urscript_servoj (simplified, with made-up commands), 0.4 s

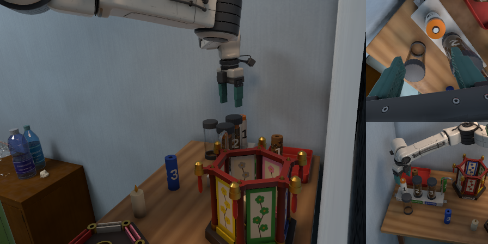R joints -37 77 -96 72 79 -80 -115, 574 588 222, 1 1 -100, 73 -69 0, 72. Torso joints 592. Base. Camera 701 -395 490, -29 90 -32, 96 28 -9
servoj([-0.6500, 1.3465, -1.6766, 1.2632, 1.3787, -1.4009, -2.0158])
rq_move(59)
set_torso([0.592])
set_base([0.000, 0.000, 0.0000])

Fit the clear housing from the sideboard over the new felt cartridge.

servoj([-0.6506, 1.3281, -1.7103, 1.4679, 1.3377, -1.4126, -1.8770])
set_torso([0.594])
set_base([0.000, 0.000, -0.0003])
